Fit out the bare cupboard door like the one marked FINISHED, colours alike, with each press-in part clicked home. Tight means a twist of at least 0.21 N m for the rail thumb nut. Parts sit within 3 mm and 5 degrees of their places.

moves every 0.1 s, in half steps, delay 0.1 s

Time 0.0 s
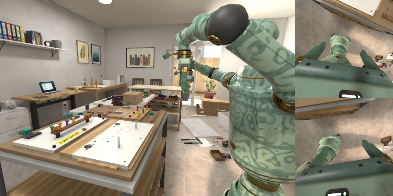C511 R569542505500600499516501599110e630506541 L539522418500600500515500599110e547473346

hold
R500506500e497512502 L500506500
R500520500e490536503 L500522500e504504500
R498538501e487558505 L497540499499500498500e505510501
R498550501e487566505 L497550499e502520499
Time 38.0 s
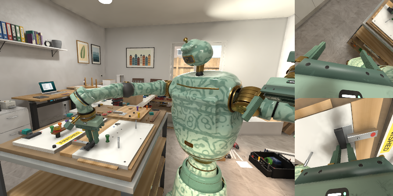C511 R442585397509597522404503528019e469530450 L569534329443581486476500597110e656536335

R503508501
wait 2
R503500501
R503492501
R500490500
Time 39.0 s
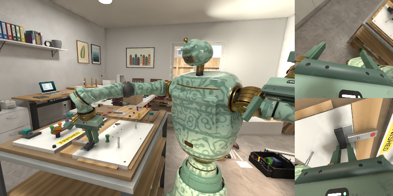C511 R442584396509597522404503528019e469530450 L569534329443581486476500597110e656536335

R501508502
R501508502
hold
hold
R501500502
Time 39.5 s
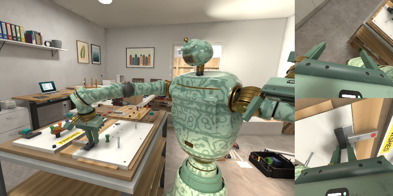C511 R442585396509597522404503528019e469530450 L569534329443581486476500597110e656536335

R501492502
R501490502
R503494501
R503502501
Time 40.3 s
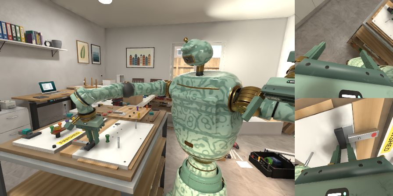C511 R442585396509597522404503528019e469530450 L569534329443581486476500597110e656536335

hold
hold
R500500500
R500492500
R499490503
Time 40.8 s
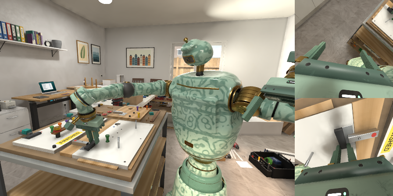C511 R442585396509597522404503528019e469530450 L569534329443581486476500597110e656536335

R498494504
R498502504
R500508500
R500510500
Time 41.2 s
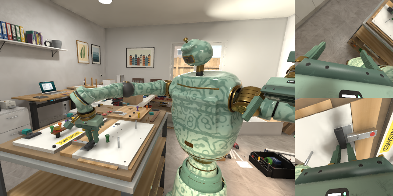C511 R442584397509597522404503528019e469530450 L569534329443581486476500597110e656536335

R501508502
R501508502
hold
hold
R501500502
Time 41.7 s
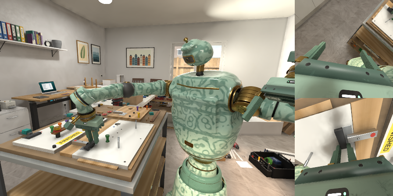C511 R442585397509597522404503528019e469530450 L569534329443581486476500597110e656536335

R501492502
R502490503
R505494504
R505502504502500499500
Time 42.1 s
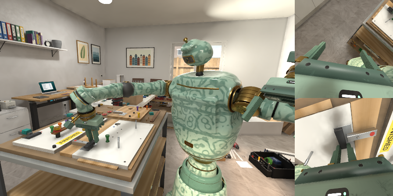C511 R442584397509597522404503528019e468530451 L569534329443581486476500597110e656536335

R501508502
R500510500
R500508500
R501506502
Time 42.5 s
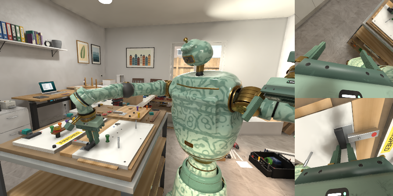C511 R442585397510597523404503528019e469530450 L569534329443581486476500597110e656536335

hold
hold
R501502502500500500512
hold
hold
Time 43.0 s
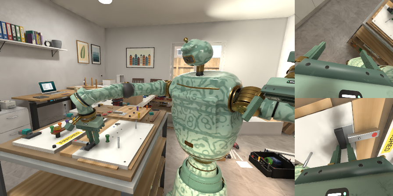C511 R442586397509597522404503528030e468531451 L569534329443581486476500597110e656536335

hold
R500492500500498500500
R500480500498492501500
R500474500496482500500
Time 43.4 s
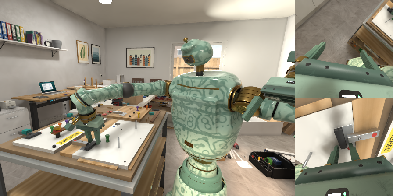C511 R442585397509597522404503527031e468531451 L569534329443581486476500597110e656536335

R498478501496472500500
R498486501496466500505
R499488498494464501500
R499488498494464501511
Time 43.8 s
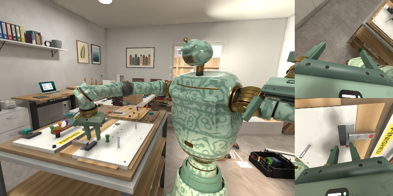C511 R442581397504598520400503506036e467529453 L569534329443581486476500597110e656536335

R497486499495464499500
R499486498495464499508
R499486498495464499500
R499488498495464499508
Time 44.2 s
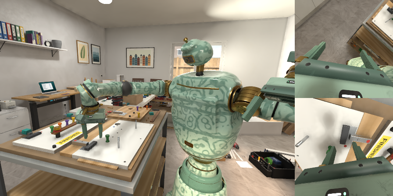C511 R441578396499599515402502480052e465529457 L569534329443581486476500597110e656536335

R499488498495464499500
R499488498495464499509
R500486496495464499500
R499488494496464498508
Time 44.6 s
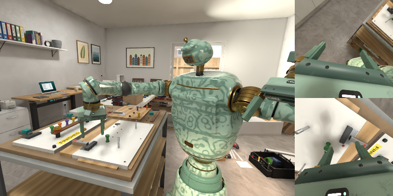C511 R441576396497599510411502455069e464530460 L569534329443581486476500597110e656536335

R499492491495464496500
R499498491495464496503
R498504492495464496500
R498508492495464496500
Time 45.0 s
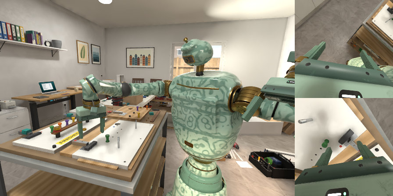C511 R440575394497600505426501433080e463532460 L569534329443581486476500597110e656536335

R500510493495464496500
R500512493495464496500
R500510493497464495500
R500510493497464495500
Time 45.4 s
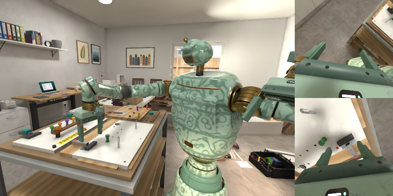C511 R440577393500600501446500416080e463535460 L569534329443581486476500597110e656536335

R500510493498464497500
R500510496498468497500
R501506497498474497500
R499504498499484498500
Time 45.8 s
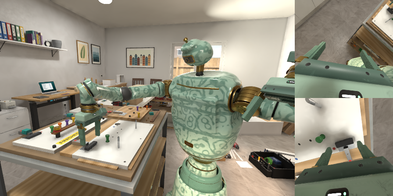C511 R440579391503600499468500405080e464538458 L569534329443581486476500597110e656536335

R502502499499492498500
hold
R501498502500500500500
hold
R500504500
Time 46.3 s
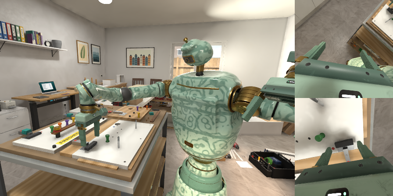C511 R440580391504600498473499404080e465539458 L569534329443581486476500597110e656536335

R500516500
R502524499
R501526502
R501520502
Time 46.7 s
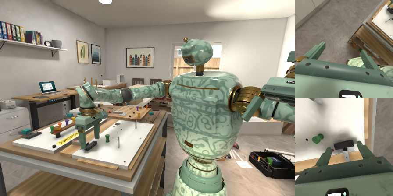C511 R440583391503600499473500404080e465541458 L569534329443581486476500597110e656536335

R500514500
R500506500
R500502500500498500500
hold
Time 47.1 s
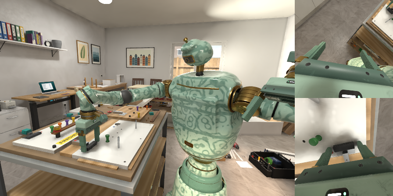C511 R440586391503600499473500404080e465543458 L569534329443581486476500597110e656536335

hold
R501498502500500500460
R501498502500500500460
R501498502500500500460
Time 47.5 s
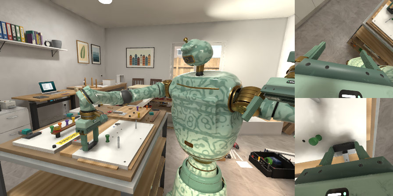C511 R440586391504600499474500404063e465543458 L569534329443581486476500597110e656536335

R500498500500500500490
R500498500500500500490
R502500499498500501490
hold
R501500502
hold
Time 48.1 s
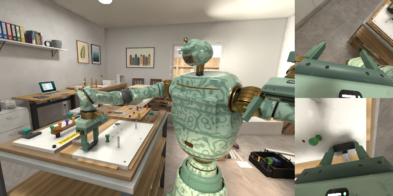C511 R440586391503600498474499404063e465543459 L569534329443581486476500597110e656536335

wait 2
R501508502501502502500
R501516502
R501524502
R500530500
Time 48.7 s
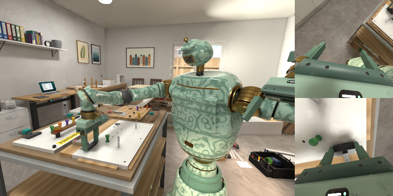C511 R440586391502600498473499404063e465543459 L569534329443581486476500597110e656536335

R501530502
R501530502
hold
hold
R501512502
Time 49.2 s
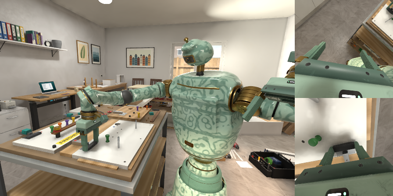C511 R440587391502600498473499404063e465543458 L570534329443581486476500597110e656536335

R501498502
R501496502
hold
hold
